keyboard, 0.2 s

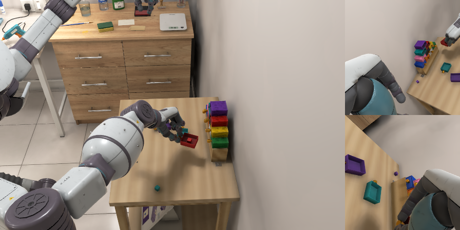R 16 909 843, 46 89 -9, 41 -12 90, 0, tips 22 43 153, 24 71 155, 9 56 79. L -119 625 1298, 0 100 0, -84 0 55, 12, tips 21 -36 153, 23 -81 155, 9 -54 93. Base. Camera 1834, 0 69 72, 100 1 0

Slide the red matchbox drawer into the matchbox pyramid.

R> d3 r15 w17 q10 L> x1
